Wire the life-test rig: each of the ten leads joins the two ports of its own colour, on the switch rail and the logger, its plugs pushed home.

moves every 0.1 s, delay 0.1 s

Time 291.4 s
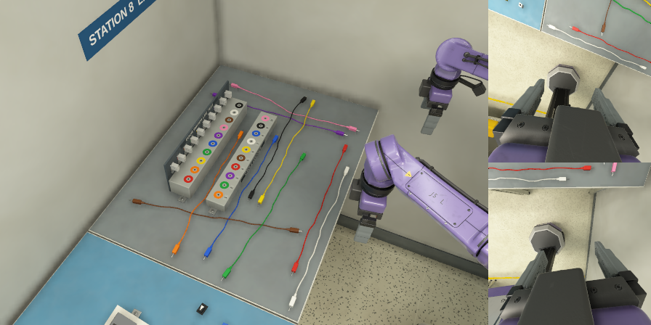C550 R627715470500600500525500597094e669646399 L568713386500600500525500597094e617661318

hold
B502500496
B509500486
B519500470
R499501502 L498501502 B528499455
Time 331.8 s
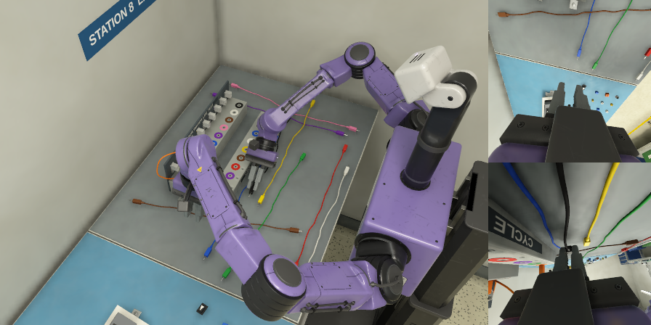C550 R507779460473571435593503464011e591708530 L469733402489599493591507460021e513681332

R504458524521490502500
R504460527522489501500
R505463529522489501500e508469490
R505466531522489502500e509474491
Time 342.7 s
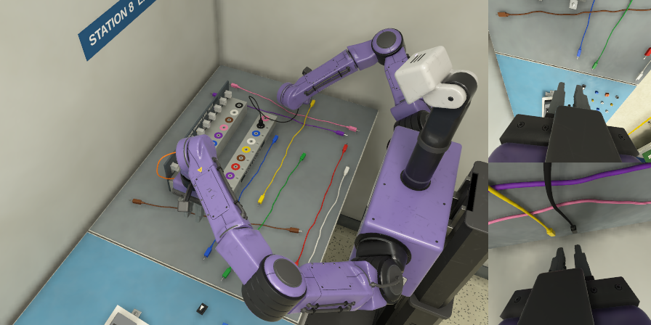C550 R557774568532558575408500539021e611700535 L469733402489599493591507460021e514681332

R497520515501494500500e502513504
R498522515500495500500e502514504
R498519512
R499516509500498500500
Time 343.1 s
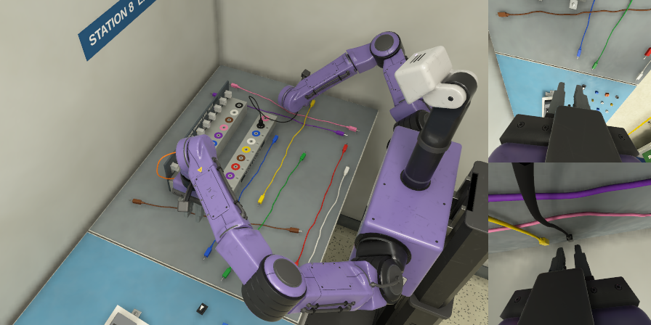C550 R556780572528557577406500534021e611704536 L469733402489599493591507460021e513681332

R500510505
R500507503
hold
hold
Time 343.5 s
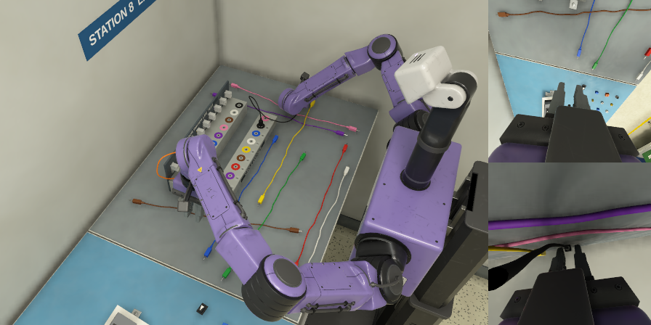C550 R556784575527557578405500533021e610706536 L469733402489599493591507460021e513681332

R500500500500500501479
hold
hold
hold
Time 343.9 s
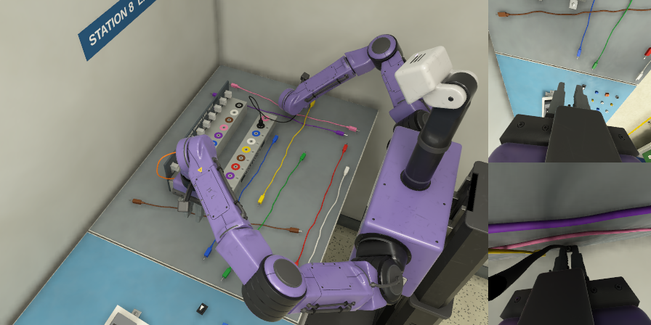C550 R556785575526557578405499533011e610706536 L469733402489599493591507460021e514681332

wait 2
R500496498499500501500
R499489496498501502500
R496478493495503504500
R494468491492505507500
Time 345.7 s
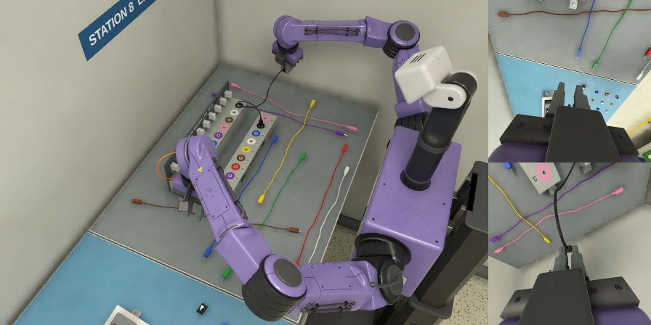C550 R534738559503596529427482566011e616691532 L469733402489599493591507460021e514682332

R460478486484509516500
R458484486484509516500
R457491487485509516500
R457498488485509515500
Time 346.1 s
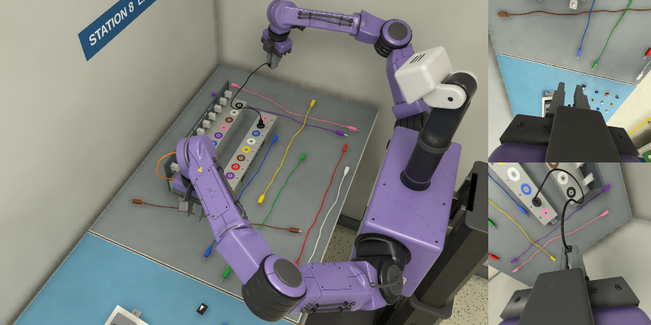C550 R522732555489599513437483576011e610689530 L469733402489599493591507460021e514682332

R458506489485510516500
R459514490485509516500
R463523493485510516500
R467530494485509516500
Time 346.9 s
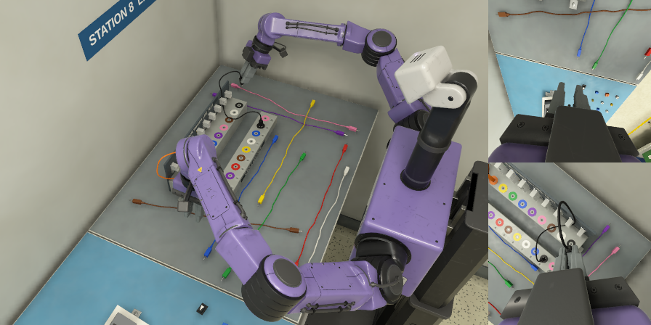C550 R498746549455588485460496592011e603698532 L469733402489599493591507460021e513681332

R496533500493504508500
R498524499496503505500
R499513500
R500506499
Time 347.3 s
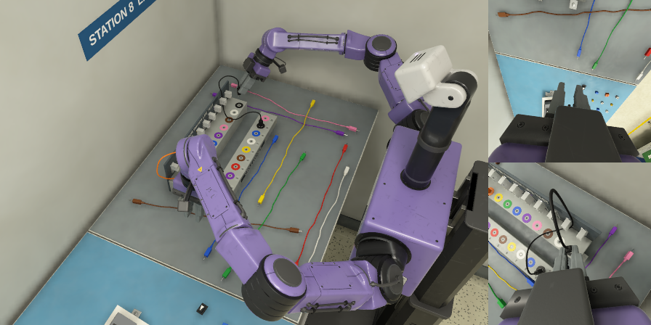C550 R497757549447582480465500594011e606705535 L469733402489599493591507460021e513681332

hold
hold
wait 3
R500505501
R501511501500499501500
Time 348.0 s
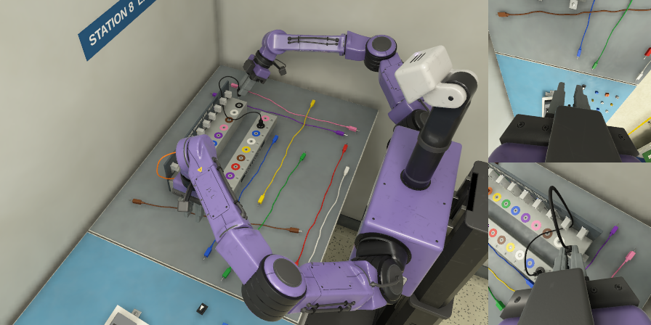C550 R497758549446582480466500594011e606706535 L469733402489599493591507460021e513681332

R501518501
R501521501
R500521500
R500518500
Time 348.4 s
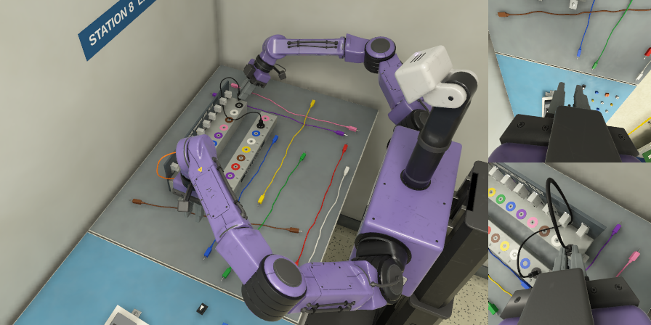C550 R497764550446582480465500594011e606708536 L469733402489599493591507460021e513681332

R500517499
R500516500
R500519501
R500520501
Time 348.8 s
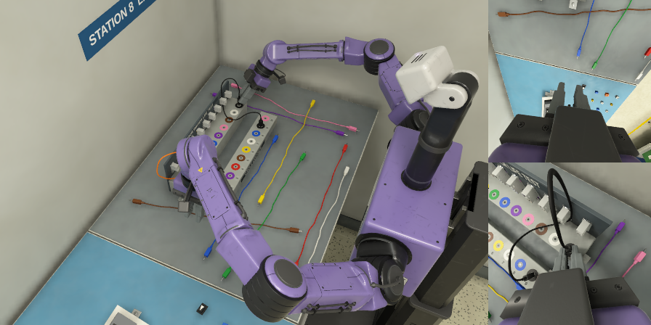C550 R497768549445581480465499594011e606710536 L469732402489599493591508460021e513681332

R500519501500500498500
R500517501
R500511501
R500506501
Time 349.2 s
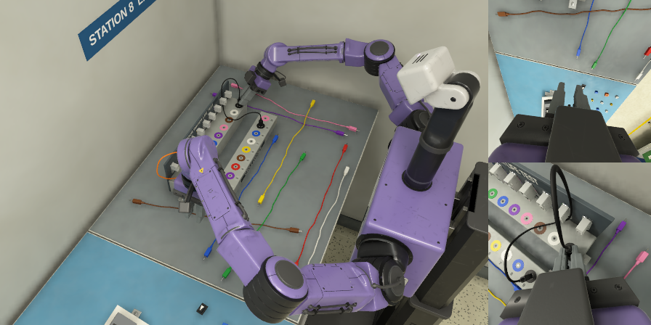C550 R497770549444580480465499594011e606710536 L469732402489599493591508460021e513681331

R500502501
R500498501
hold
hold
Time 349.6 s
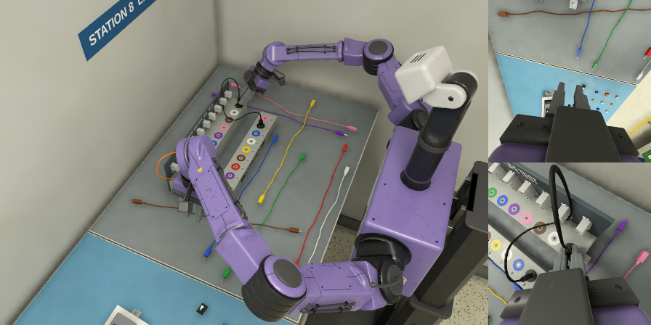C550 R497770549446582479465500594011e605709536 L469733402489599493591507460021e513681331

hold
R500498500500500500510
hold
R501499500
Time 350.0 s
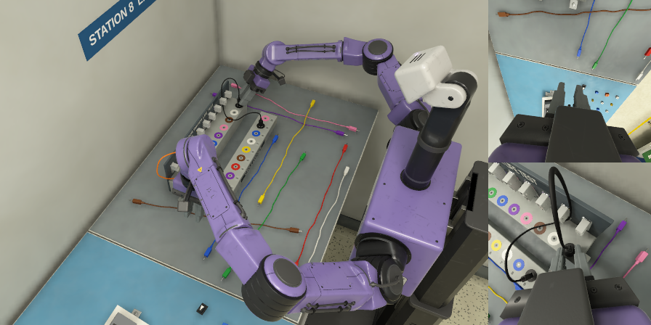C550 R497769549446582479465500594021e605709536 L469732402489599493591507460021e513681332

hold
hold
R502495500e503502501
R504488500
R510478501502499498500
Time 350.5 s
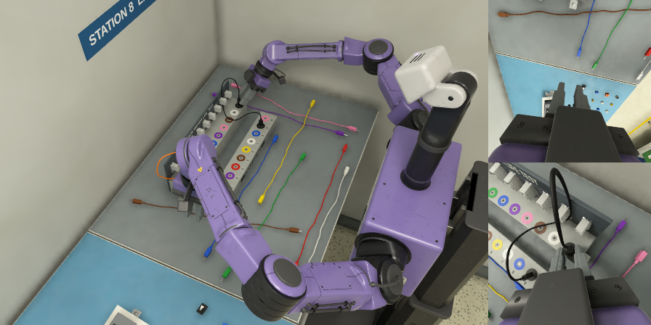C550 R497768550446582479465500594021e605709536 L469733402489599493591507460021e513681332

R515469501504498495500
R522464501508496492500
R526463501510495489500
R530468501513493486500
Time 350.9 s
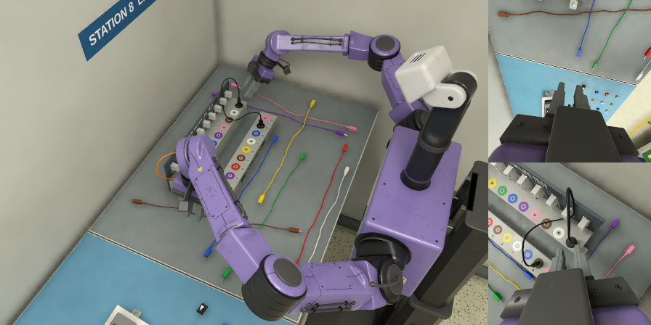C550 R503758550451586483462497592021e609706536 L469733402489599493591507460021e513681332

R532473501514493484500
R534479500514492483500
R536482500515492483500e508487497
R538486500515492483500
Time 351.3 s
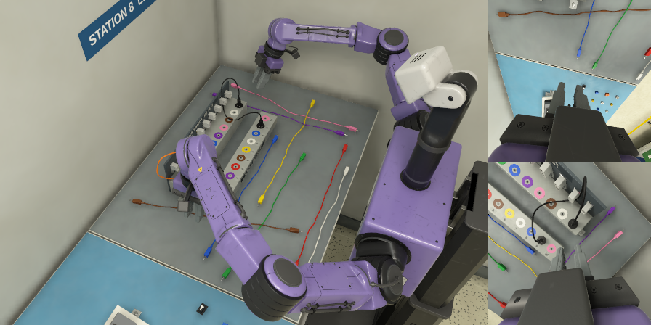C550 R515748550471596496452489587021e613698534 L469733402489599493591507460021e513681332

R539489501515492483500
R540493501515492483500
R540496501515491482500
R540500502515491482500
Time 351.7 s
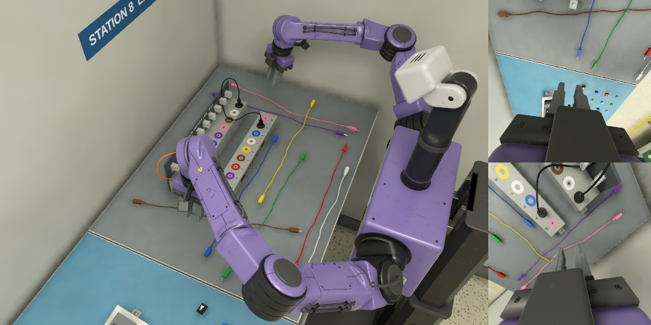C550 R527745551487599509443485581021e616696534 L469733402489599493591507460021e513681332

R540502503514492482500
R540506504514492483500
R540509504515492483500
R539513505515492483500e512506502
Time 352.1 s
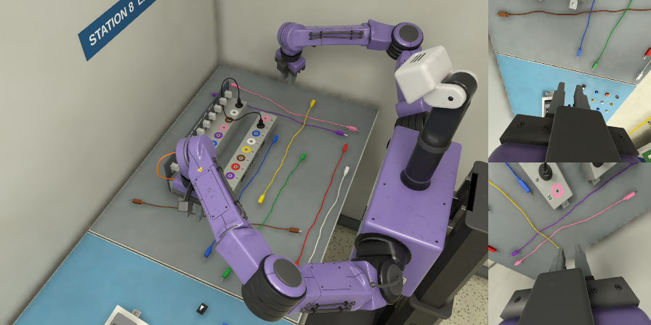C550 R540746552505597526432484572021e621694533 L469733402489599493591507460021e513681332

R537517505515492482500
R534520507515492482500
R532523508515492483500
R529526510515492483500
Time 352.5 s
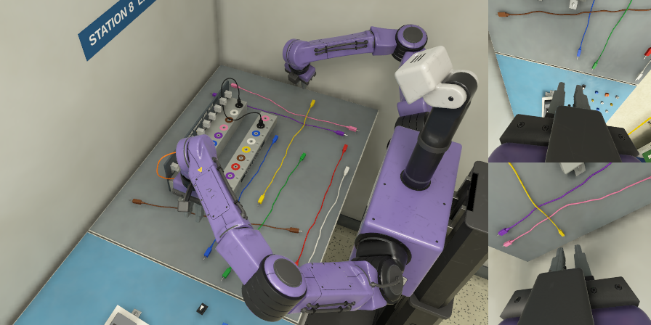C550 R553752554520588544423487562021e625696534 L469733402489599493591507460021e513681332

R526528510514492483500
R523531512514492483500
R519532513514492484500e489508503
R515532513513492485500e486509503
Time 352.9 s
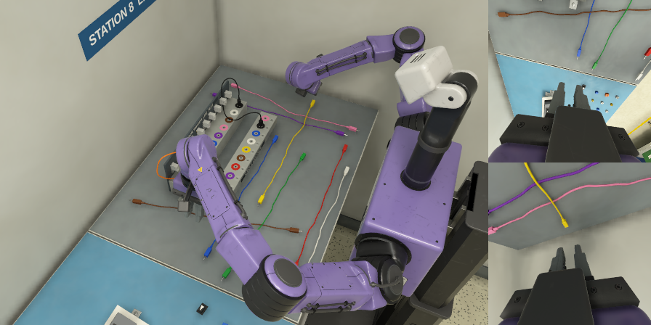C550 R562763558532572562414494551021e624699535 L469733402489599493591507460021e513681332

R511530512512493487500e484509503
R507524510509495490500e483504501
R504517507506497494500e488504501
R501509504503498497500
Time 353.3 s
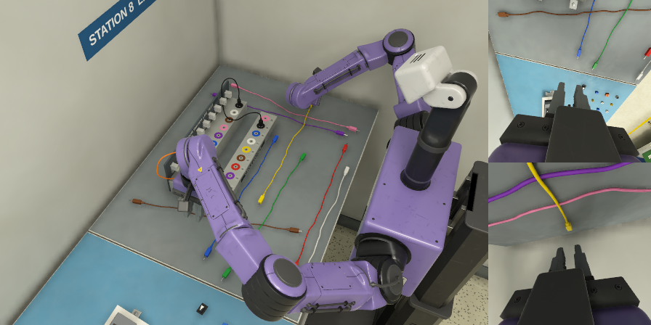C550 R565772562536559572411500545021e619701536 L469733402489599493591507460021e513681332

R501504501
hold
hold
R501505502
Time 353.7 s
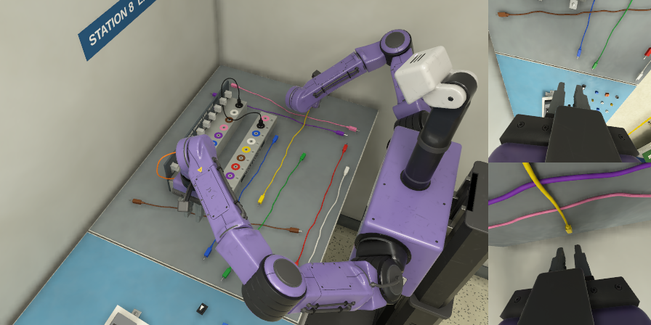C550 R565773562536558573410500544021e618701536 L469733402489599493591507460021e514681332

R501511504500499500500
R502519507501498500500
R502524509501497500500
R503525510
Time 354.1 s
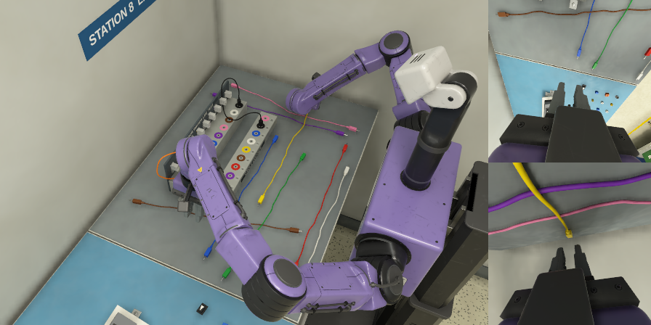C550 R566777564535557574410500543021e618703536 L469733402489599493591507460021e514681332

R502521509500498500500
R502515506
R501509504
hold
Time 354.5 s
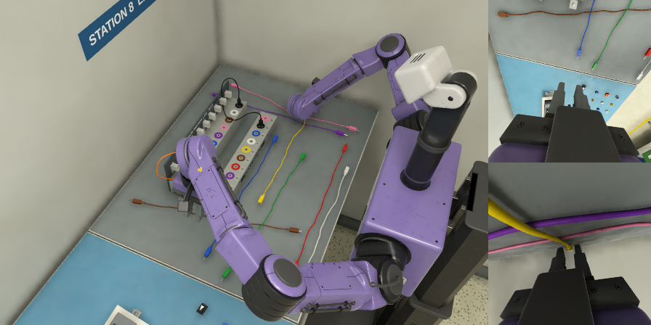C550 R566784567534557575409500541021e617705537 L469733402489599493591507460021e514681332

R500502501
hold
R500501500500500500479
hold
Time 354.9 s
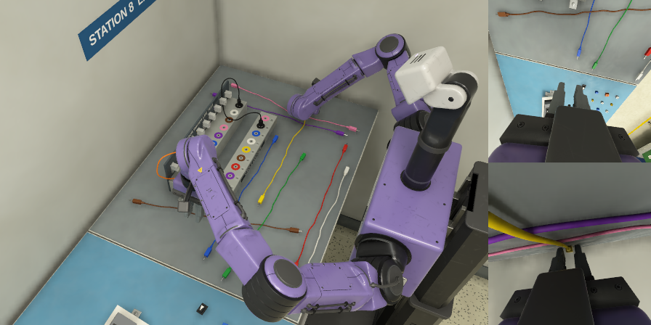C550 R567785567533557575409500541021e616706537 L469733402489599493591507460021e514681332

hold
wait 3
R499497499499501501500
R497490497498502503500e506499500
R494479492497504506500e512496500
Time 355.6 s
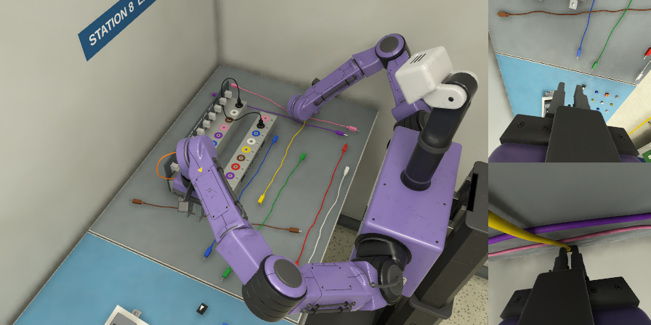C550 R566784567534557575409500541011e617705537 L469733402489599493591507460021e514682332

R491468487495506509500e514493499
R487460482493509513500e513487497
R484457480492511516500e511485496
R480457477491512517500e507483495
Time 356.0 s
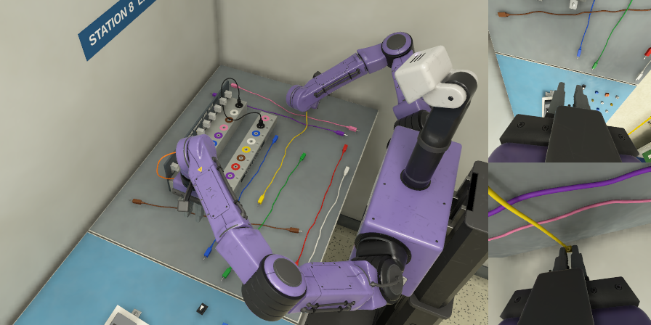C550 R563774562532566568413492548011e622702536 L469733402489599493591507460021e513681332

R478460475490513518500e503483495
R476462473490513518500e498482494
R474465472490513518500e496480493
R473469470490513518500e494482493
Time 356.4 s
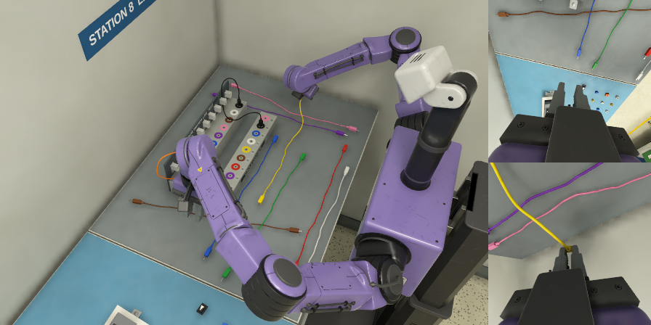C550 R557761555526578557422482560011e623698535 L469732402489599493591507460021e513681332

R471472469490513518500e493483493
R470475469490513518500e493486494
R469477469490512518500e492487494
R469481468490512519500e493490495
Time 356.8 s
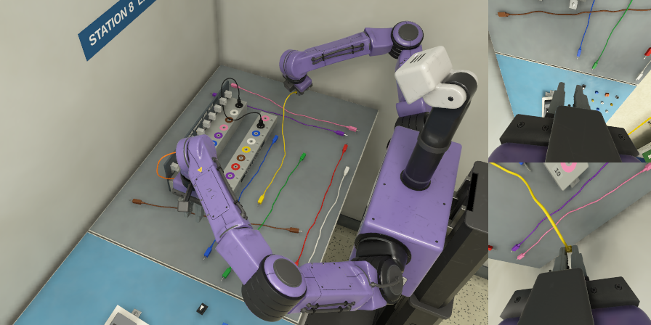C550 R546750543515589543440474575011e619690532 L469733402489599493591507460021e513681332

R469484467490512519500e492491495
R468487467490513519500e493493496
R468489467490513518500e492495497
R467492467490513518500
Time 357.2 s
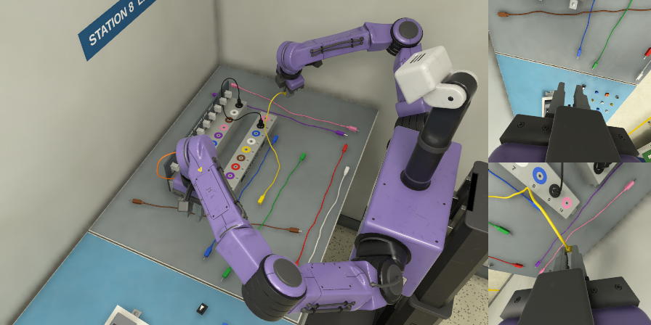C550 R536745533502595532455472585011e618688530 L469733402489599493591507460021e513681332

R468495467490512518500
R467499467490512519500
R468502467490512519500
R468506467490512519500
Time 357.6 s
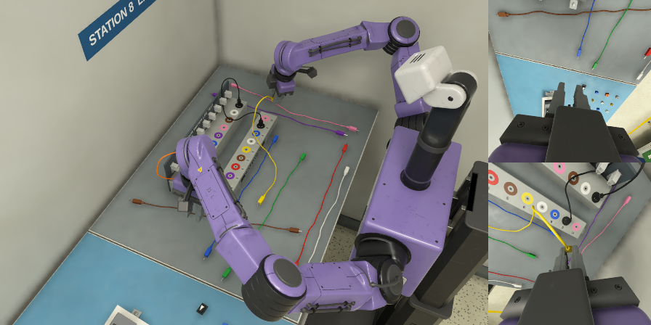C550 R525743522486597522475475594011e614686529 L469733402489599493591507460021e514681332

R469509468490512519500e492505502
R470513469490512519500e492507503
R471518470490513519500e491509503
R474525473490513519500
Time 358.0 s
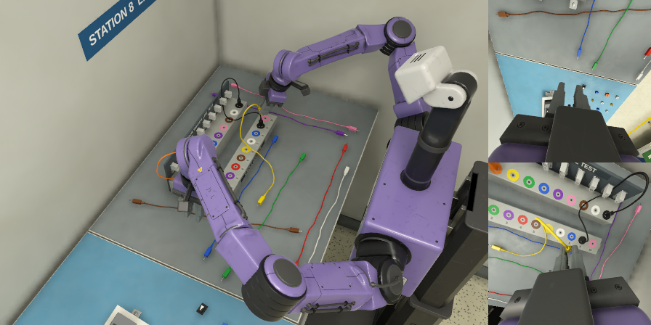C550 R514745511467593514494483598011e611687529 L469733402489599493591507460021e513681332

R477531475491512518500
R482535480492510516500
R487535484493508513500
R492530490495505509500
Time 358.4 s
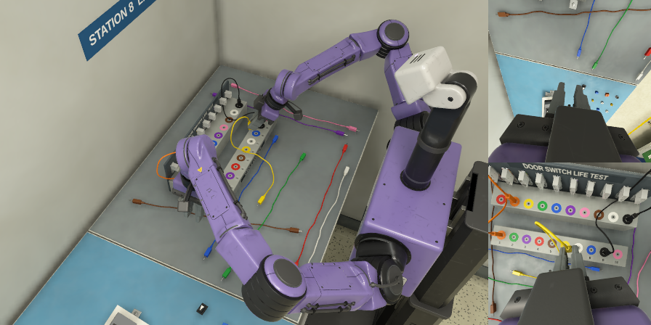C550 R505756501449585510513496599011e607690530 L469733402489599493591507460021e514682332

R496522494497503506500
R499513498
R500506499
hold
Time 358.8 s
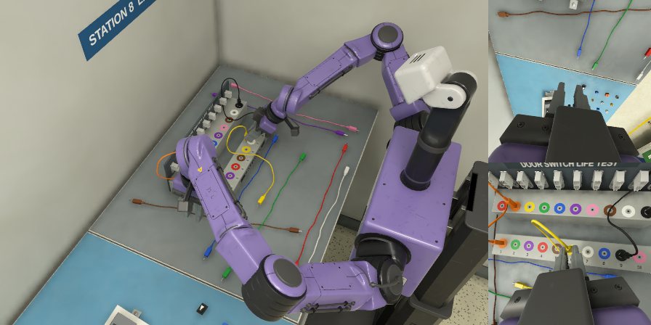C550 R503763499444582509517500599011e606692531 L469733402489599493591507460021e514682332

hold
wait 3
R500505501
R500511502501500500500e496506502
R500518502e494508502
